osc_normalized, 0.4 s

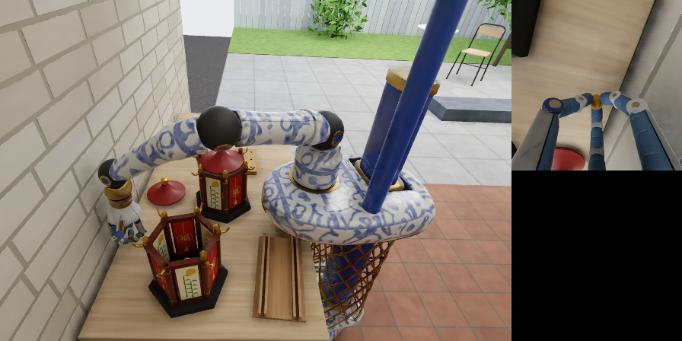R 641 38 46, 5 -1 -100, 90 -43 5, 12, tips 0 -15 146, 13 7 146, -11 7 146. Base. Camera 387 682 765, -16 -79 -60, -99 16 4

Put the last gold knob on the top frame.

[-0.146, 0.197, 0.414, 0.001, -0.007, -0.265, 1.00, 0.000, 0.000, 0.000, 0.000, 0.000, 0.000, 0.000, 0.000, 0.000, 0.000, 0.000, 0.000]
